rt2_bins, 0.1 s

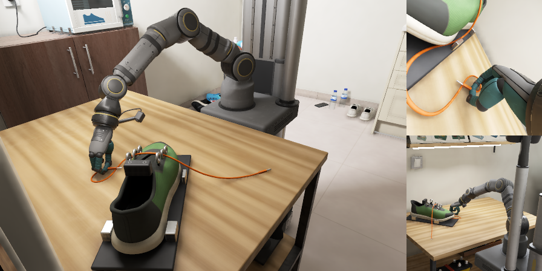R 652 -10 798, 11 -2 -99, 86 49 9, 0, tips 15 33 90, 16 41 91, 5 38 52. Base. Camera 893 537 1193, -66 -57 -48, -64 77 -4

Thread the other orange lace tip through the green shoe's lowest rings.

0 128 128 130 128 128 128 255 128 128 128 128 128 128 128 128 128 128 128 128
